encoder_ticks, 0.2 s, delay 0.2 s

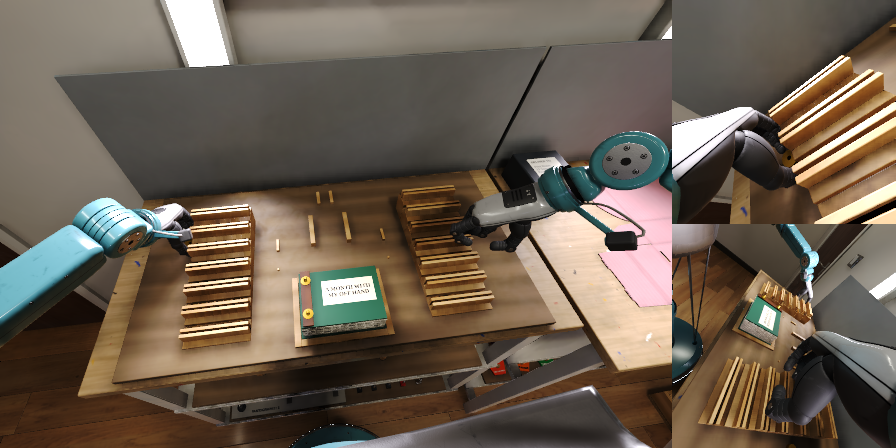R joints 101 86 -114 119 108 -44 -47, 369 -315 945, 0 0 -100, 41 91 0, 15, tips 17 26 106, 17 68 108, 6 44 75. L joints 49 39 -60 88 31 -56 51, 570 219 833, 0 -9 -100, -100 -1 0, 33, tips 15 -23 124, 24 -71 125, 7 -70 125. Torso joints 334. Base. Head -12 52. Camera 133 -15 1382, 60 -13 -79, -20 -98 0
3195,3030,753,3400,3278,1546,1518,15,17,26,106,17,68,108,6,44,75,2610,2493,1369,3049,2405,1405,2628,33,15,-23,124,24,-71,125,7,-70,125,334,0,0,2048,1913,2639

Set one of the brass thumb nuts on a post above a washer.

3195,3030,753,3400,3277,1546,1520,16,17,26,106,17,68,108,6,44,74,2608,2491,1368,3044,2403,1410,2627,21,15,-30,124,24,-65,125,7,-63,125,334,0,0,2048,1912,2639
